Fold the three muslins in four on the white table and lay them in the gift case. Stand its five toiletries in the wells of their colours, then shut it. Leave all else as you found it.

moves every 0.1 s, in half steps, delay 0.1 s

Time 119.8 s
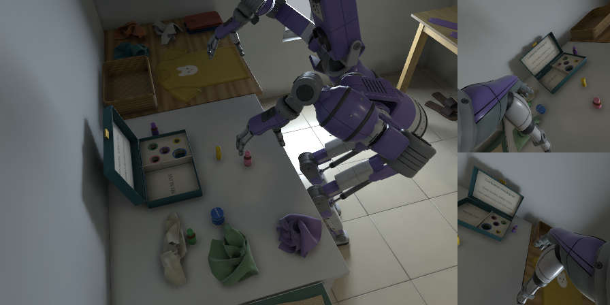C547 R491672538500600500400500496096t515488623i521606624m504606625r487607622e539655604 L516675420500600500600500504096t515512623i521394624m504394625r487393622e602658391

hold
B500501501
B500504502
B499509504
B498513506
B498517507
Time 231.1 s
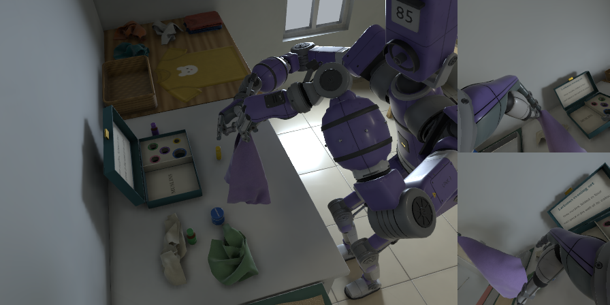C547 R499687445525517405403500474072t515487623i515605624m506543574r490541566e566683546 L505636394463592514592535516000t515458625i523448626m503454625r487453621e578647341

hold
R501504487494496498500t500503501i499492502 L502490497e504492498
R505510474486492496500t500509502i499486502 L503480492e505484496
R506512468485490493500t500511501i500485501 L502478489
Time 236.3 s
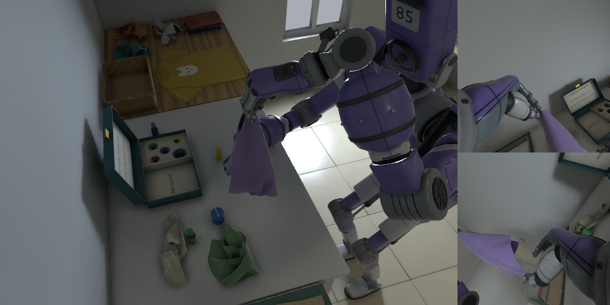C547 R506696414551462422416500446026t515519624i515575626m506543574r490540566e566718503 L508614384463592514592535516000t515458625i523448626m503454625r487453621e580634342

hold
hold
R506496487t500503500i500495500
R511490476t500505500i500494500
R512488470t500505500i500494500
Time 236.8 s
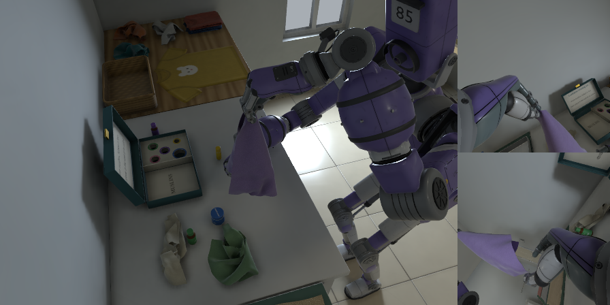C547 R506696414551462422416500446025t515519624i515574626m506543574r490540566e566719503 L508614385463592514592535516000t515458625i523448626m503454625r487453621e580634342

R514488471t500504500
R514488471t500501500i500497500
R511488472t500505499i501493498m500500499r500500499
R512488470t500501500i500498500m500500501r500500501
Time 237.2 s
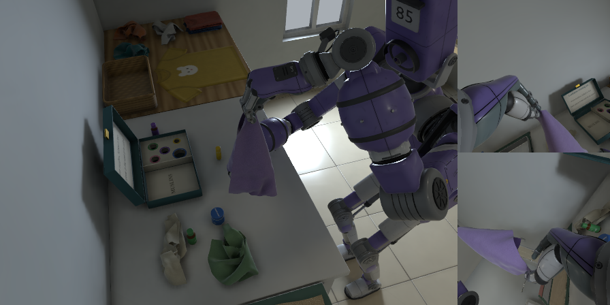C547 R509693407551462422416500446017t515524624i515568626m506543574r490540566e566719501 L508614384463592514592535517000t515458625i523448626m503454625r487453621e580634342

R513490473t500501500i500502500m500500501r500500501
R508494484
hold
Rr500500499
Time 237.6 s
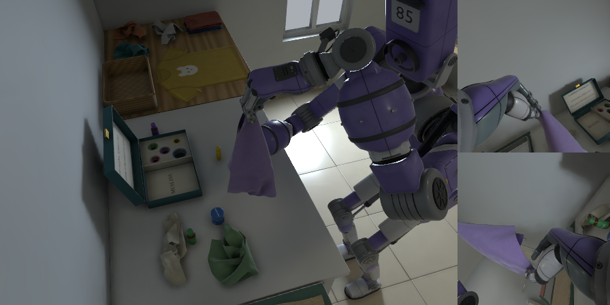C547 R512691402551462422416500446015t515526624i515567625m506543574r490540567e565720498 L508614384463592514592535517000t515458625i523448626m503454625r487453621e580634342

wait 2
Rt500502500i500498500
Rt500505500i500496500
Ri500496500
Rt500504500i500495500
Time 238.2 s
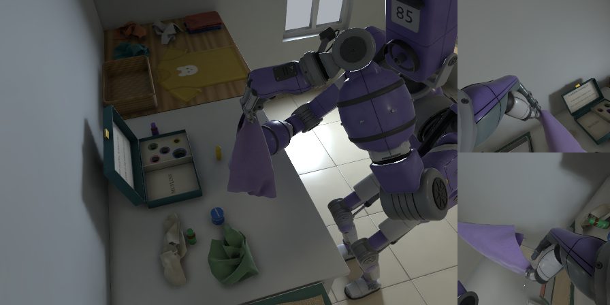C547 R512691402551462422416500446012t515528624i516566625m506543575r490540566e565720498 L508614384463592514592535516000t515458625i523448626m503454625r487453621e580634342

Rt500504500i500495500
Rt499504500i500495500
Rt499504500i500495500
Rt500504500i501495500
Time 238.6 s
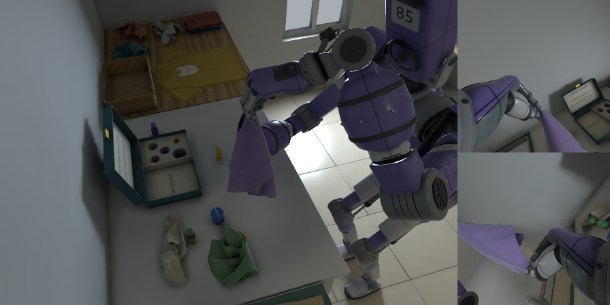C547 R512691402551462422416500446003t515533624i516560625m506543575r490540566e565720498 L508614384463592514592535516000t515458625i523448626m503454625r487453621e580634342

Rt500504500i500495500
Rt500504500i500495500
Rt500504500i501495500
Rt500504500i501494499
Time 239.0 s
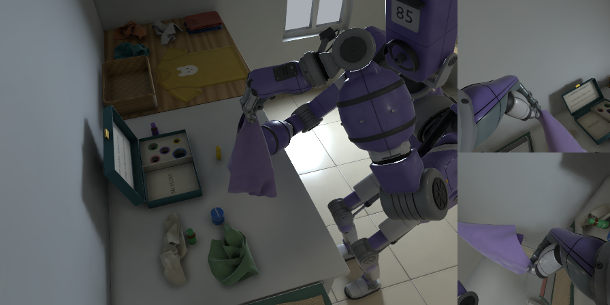C547 R512691402551462422416500446000t515538624i516554626m506543575r490540566e565720498 L508614384463592514592535517000t515458625i523448626m503454625r487453621e580634342

Rt500505500i501494498
Rt500507499
Rt500507499i500498499
Rt501507497i501494498m500500499
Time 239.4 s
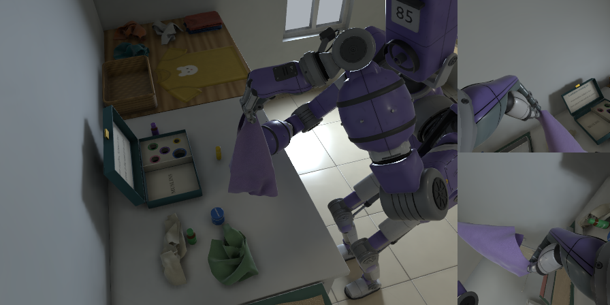C547 R512691402551462422416500446000t515539625i516552626m506543575r490540566e565720498 L508614384463592514592535517000t515458625i523448626m503454625r487453621e580634342

Rt502510496i502489496m500500497r500500497
hold
Rt501511496m500500497r500500497
Rm500500497r500500497
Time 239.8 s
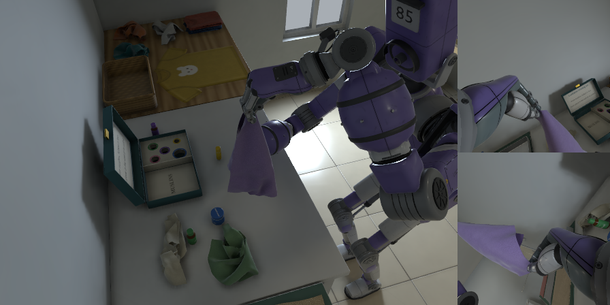C547 R512691402551462422416500446000t515540625i517552626m506543572r490540563e565720498 L508614384463592514592535516000t515458625i523448626m503454625r487453621e580634342

Rm500500497
Rm500500497r500500497
Rm500500497r500501497
Rm500500497
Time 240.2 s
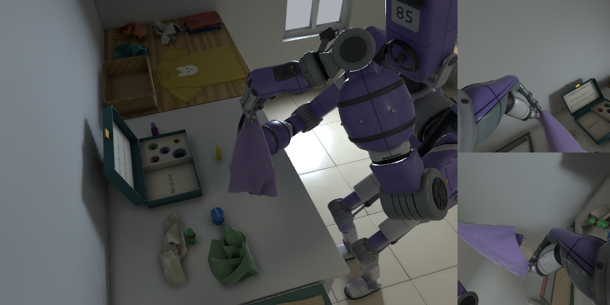C547 R512691402551462422416500446000t515540625i517552626m506543568r490540560e565720498 L508614384463592514592535516000t515458625i523448626m503454625r487453621e580634342

Rm500500497r500501498
R498498503502500501500m500500497r500501498 L501502498503502499500
R494488517511502509500m500501498 L506516483511504498500
R491476532520504517500r500501499 L511530464518504498500
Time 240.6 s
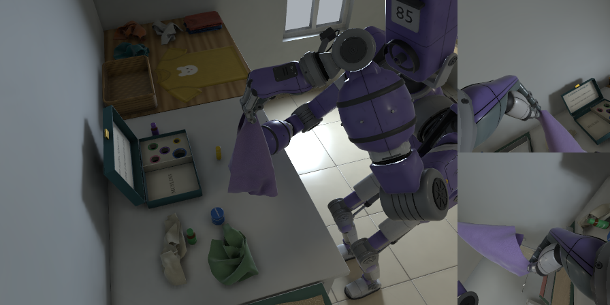C547 R512691402551463422416500446000t515540625i517552626m506544564r490542557e565719499 L508614384463592515593534516000t515458625i523448626m503454625r487453621e580634342

R488470537525506521500m500501499e466452571 L514538457524506496500
R487468535526506522500e465444568 L514540459525508495500
R487464535526506522500 L512542463525508495500
R488464533526506522500 L512542467524506496500e536544466
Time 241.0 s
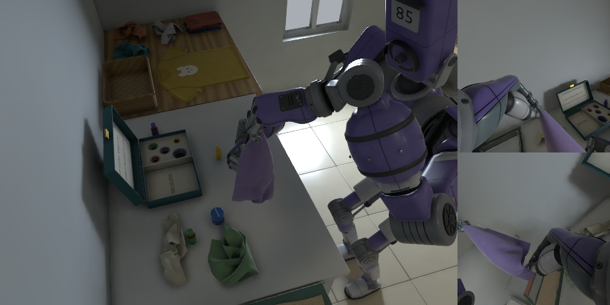C547 R509686409551485416414496449000t515540625i517552626m506545563r490543556e559710512 L511621377467589532594529517000t515458625i523448626m503454625r487453621e586644334

R490464527526504522500 L511544472524506496500
R491462521526504522500 L510546478524506496500
R492460516526506519500 L506550483525506495500
R490456515525508521500 L508550488524504496500
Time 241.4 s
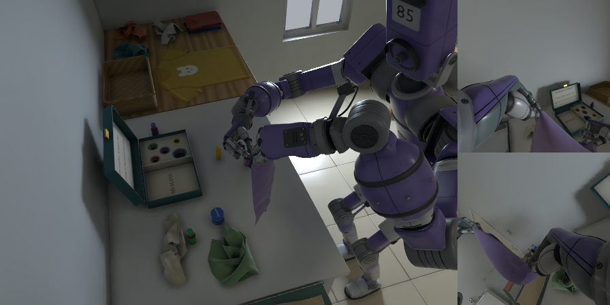C547 R507679415548510413413492451000t515540625i517552626m506545563r490543556e553696522 L513631371471582549596523518000t515458625i523448626m503454625r487453621e593655328

R494456513525510521500 L508552491522502495500
R495452511525510521500 L508556491524502496500
R493448510525510521500 L508558491524502496500
R493448507526510522500 L509560494523502498500
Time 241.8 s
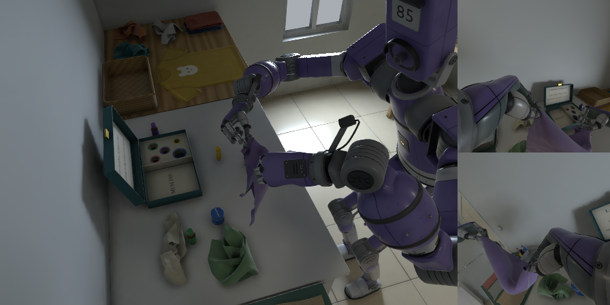C547 R505670418539533414411487455000t515540625i517552626m506545563r490543556e549681528 L515642370474573564597517519000t514458625i523448626m503454625r487453621e601666324

R493448507526510522500 L508560495523502498500
R494448506525510521500e484440499 L508560495524502496500
R493448503525512521500e483444494 L505560496524502496500e538538496
R496450500525512521500e484450485 L505556496524502496500e538532496
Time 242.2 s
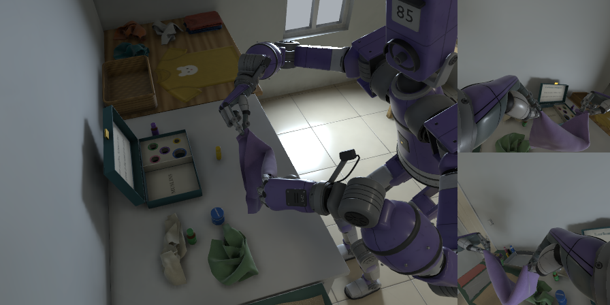C547 R503659419525555420411481459000t515540625i517552626m506545563r490543556e545668529 L517655369477561576597512520000t514458625i523448626m503454625r487453621e609676323

R497450498525512521500 L506552499523500498500
R497456498526514519500 L504552500520500499500
R498460496525514516500 L501546506519498500500
R496460495525516516500 L499546509519498500500
